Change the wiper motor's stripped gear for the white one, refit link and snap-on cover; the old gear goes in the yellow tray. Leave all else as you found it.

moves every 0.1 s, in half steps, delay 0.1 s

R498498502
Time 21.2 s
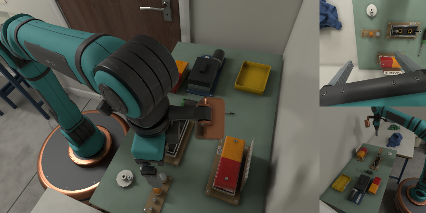C551 R483607300500600500516500599110

E490506
E465520
E434538
E411552
E408554
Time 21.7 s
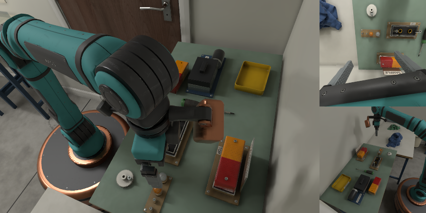C551 R483607300500600500516500599110

E427542
hold
hold
hold
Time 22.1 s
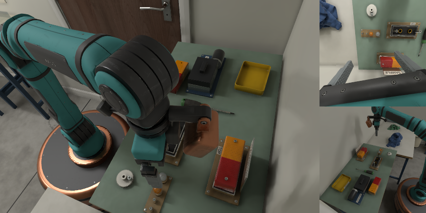C551 R483607300500600500516500599110

hold
hold
hold
hold
R506502525497502494465
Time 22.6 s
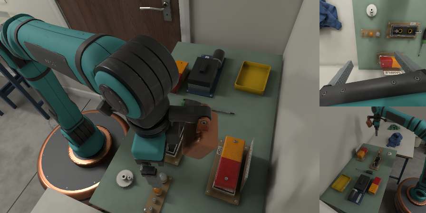C551 R483607300500600500516500599110

R516510550496502490500
R526520585495504483500
R536526607494506479500
R542532623494506475500
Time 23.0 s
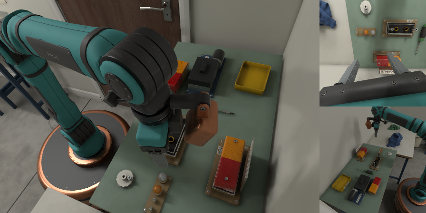C551 R486609309506600498518501598075

R544532630491508473500
R546534632493508473500
R545534632492508473500
R545534631492506473500
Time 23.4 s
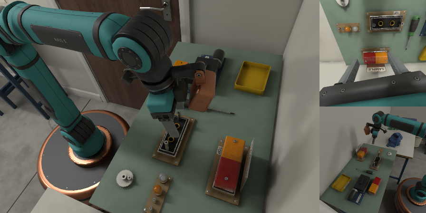C551 R494616333522597492523502597075

R545532631491506471500
R545532633493506471500
R546532631493508471500
R545532631495508472500
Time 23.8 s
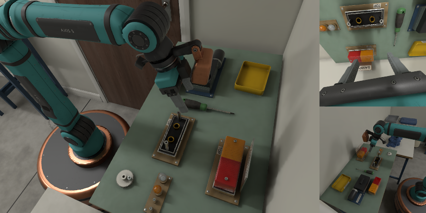C551 R501621352534593487527503596075

R546532633494506473500
R546532632494506473500
R545532633493506471500
R544532631493506471500
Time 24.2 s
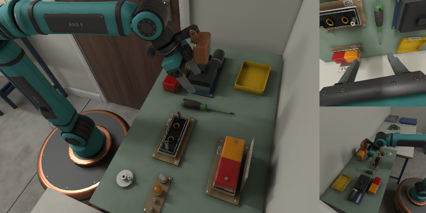C551 R509627373547586482531503595075

R544532631492506471500
R545532630493506473500
R545530631492506473500
R543532627493506475500
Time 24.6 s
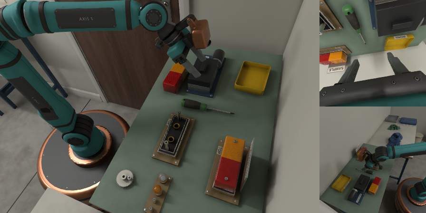C551 R517633395559577475536502593075

R540534620494506474500
R531534595496504480500
R521532567498502486500
R510524535499502492500
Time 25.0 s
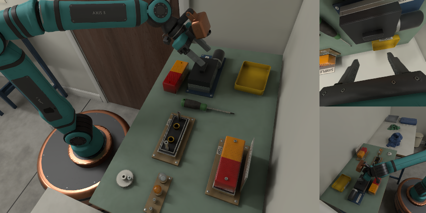C551 R523638414568567470539501592075

hold
hold
hold
hold
hold
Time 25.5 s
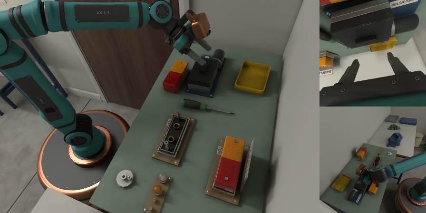C551 R524641416569565470540500592075

hold
R497496497
R495494498
hold
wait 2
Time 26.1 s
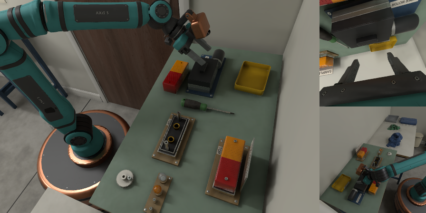C551 R524641416569565470540500592075

hold
R495516498
R492536497
R489554496
R489558496
R492550497
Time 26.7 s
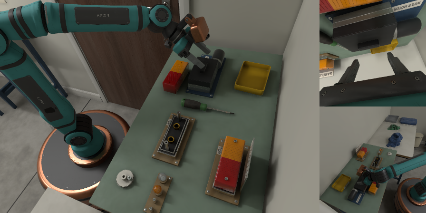C551 R523645416569565470540500592075

R495536498
R497520499
hold
hold
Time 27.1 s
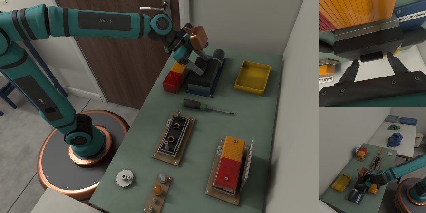C551 R523653416569565470540500592075

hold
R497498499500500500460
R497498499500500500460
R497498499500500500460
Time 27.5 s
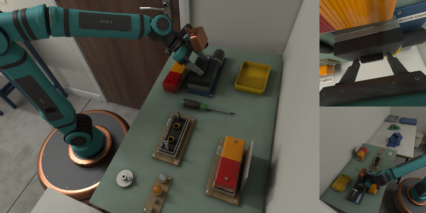C551 R523653416569565470540500592061

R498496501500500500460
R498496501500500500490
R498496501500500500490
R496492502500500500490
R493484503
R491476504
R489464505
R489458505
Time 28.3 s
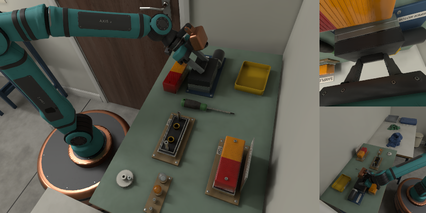C551 R522652416569565469540500592056

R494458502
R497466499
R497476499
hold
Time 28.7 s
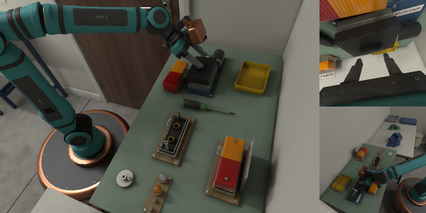C551 R521645416569565470540500592051

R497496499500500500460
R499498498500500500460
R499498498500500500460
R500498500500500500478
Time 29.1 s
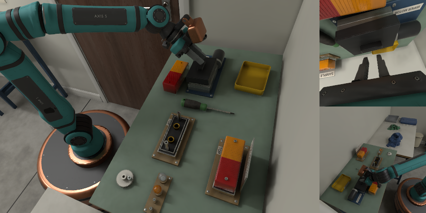C551 R521645416569566470540500592011

R497498499
R497498499500500500540
R497498499500500500540
R497496499500500500540
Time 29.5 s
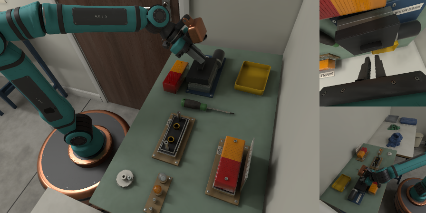C551 R521645416569566470540500592023

R497498499500500500540
R497498499500500500522
hold
R498500501499500498500
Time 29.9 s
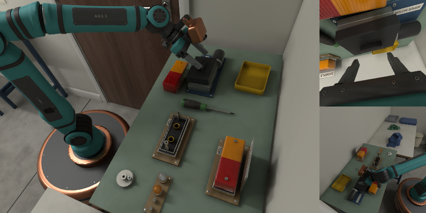C551 R521645416569566470540500592075

R497506503493500494500
R495516504490500491500
R496526506490498491500
R495532504493498494500
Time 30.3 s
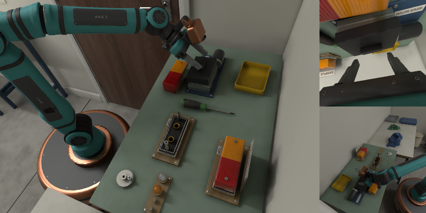C551 R521647417571562467540503592075

R496530502
R497522499
hold
hold
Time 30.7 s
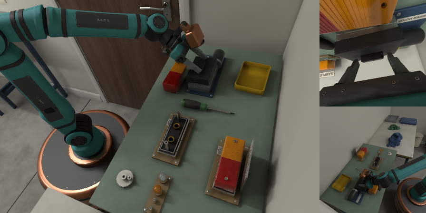C551 R521652417572560466539504592075

hold
R498498501499500498460
R498498501499500498460
R498498501500500500460
hold
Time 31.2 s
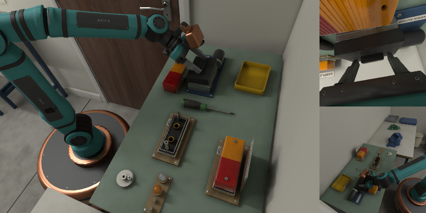C551 R521652417573560466539504592075

hold
R497498499500500500460
R497496499500500500490
R499486498503500501490
R499472498503500503490
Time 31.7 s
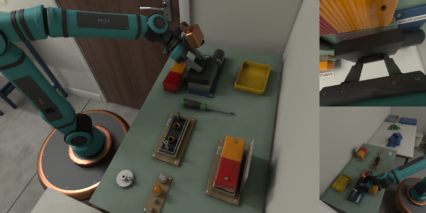C551 R521652417572560466539504592055

R500460496509500505500
R500458496511500506500
R500468496509500507500
R499480498
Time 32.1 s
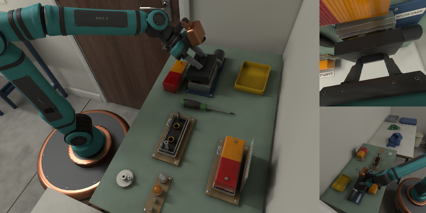C551 R521647417571563469539501592055

hold
hold
hold
R479496487
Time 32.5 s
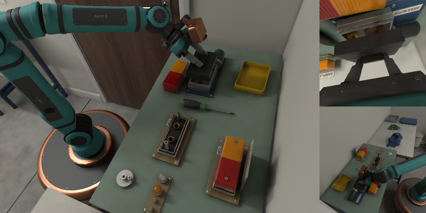C551 R521645417569566470539500592055

R460494473
R432488453
R411486440
R399486430500502500500
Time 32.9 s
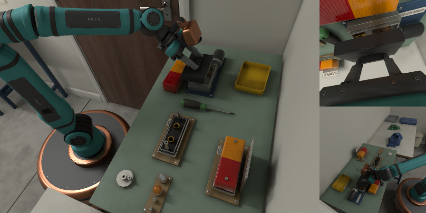C551 R515644412570565470539500592055

R393486426
R392486424
R390490425
R390498427
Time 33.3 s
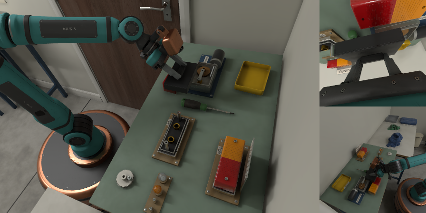C551 R497642399569565470540500592055

R394508430
R402524433
R410542438
R427564451
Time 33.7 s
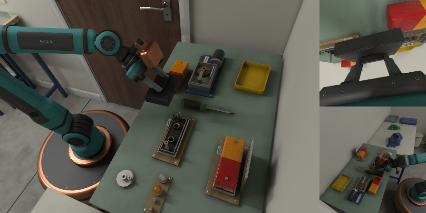C551 R480645388570565470540500592055

R446578465
R467576479
R483564490
R492546497
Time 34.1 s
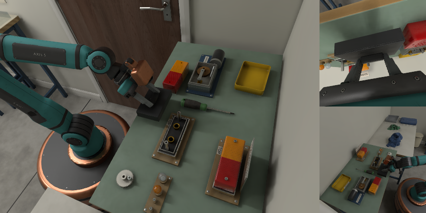C551 R471657382569565470540500592055

R497532499
R498522501
R498516501
R498510501
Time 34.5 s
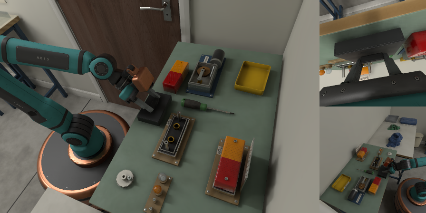C551 R471663382569565470540500592055

hold
hold
R500500500499500498511
hold
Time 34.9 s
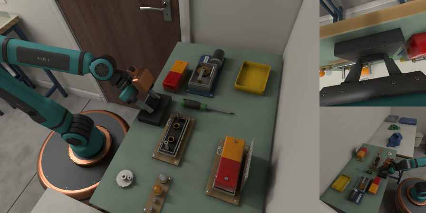C551 R471664382569566470540500592063

hold
R497498499500500500500
R497494499
R500476500
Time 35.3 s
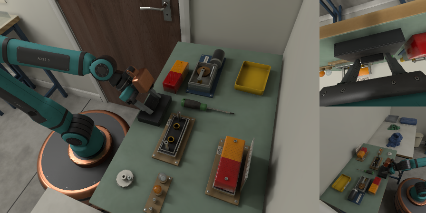C551 R471664382570565470540500592066

R506456504500500500508
R530442520
R560440537
R589452555
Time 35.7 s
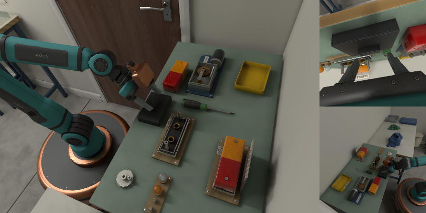C551 R473657383570565470540500592074

R606466563
R613478569
R614484570
R614488570
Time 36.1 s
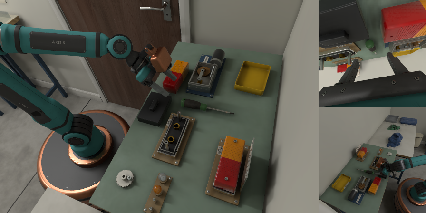C551 R493651395569566470540500591074

R613488568
R610490567500500500500
R602494563
R579504551
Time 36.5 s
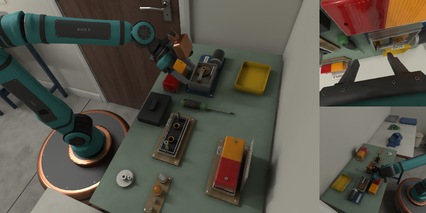C551 R510650405569566469541500591074

R555512535
R529512520
hold
hold
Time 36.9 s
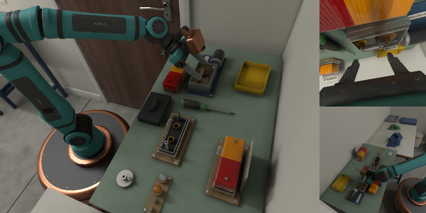C551 R519652411569566469541500591074

hold
R499512498
R499526498
R499534498
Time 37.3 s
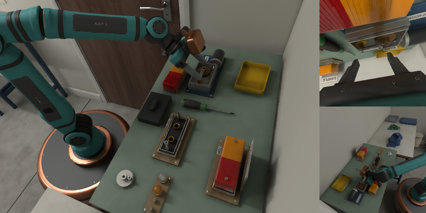C551 R519654411569566470540500591074

R499528498
R497518499
hold
hold
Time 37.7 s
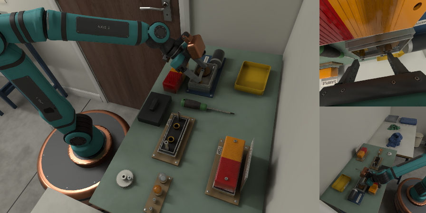C551 R520658411569566470540500591074

hold
R498496501502500499460
R498496501502500499460
R497496499500500500460
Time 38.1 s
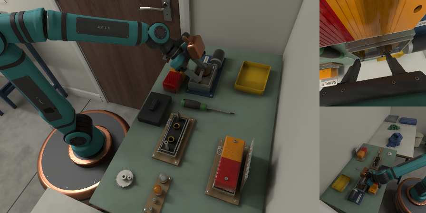C551 R519658411569566470540500591062

R497498499500498500490
R499496498500498500490
R497482499500500500490
R494466496
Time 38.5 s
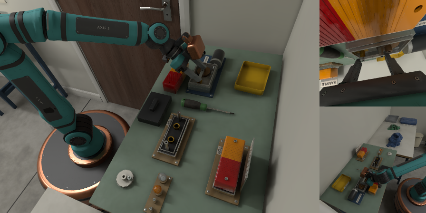C551 R519658411569566470540499592062

R472460486
R445464474
R413474461
R394484452
